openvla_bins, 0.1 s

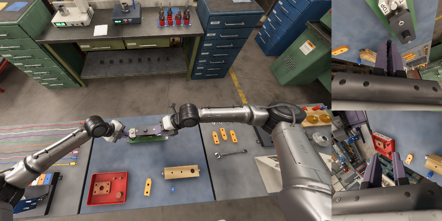R -28 97 581, -69 45 57, 70 21 68, 23. L -223 128 661, 41 35 84, 52 -85 9, 6. Base. Camera 1691, 0 -46 -89

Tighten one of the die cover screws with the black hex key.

128 128 128 128 128 128 62 146 131 122 115 129 98 1 128 128 128
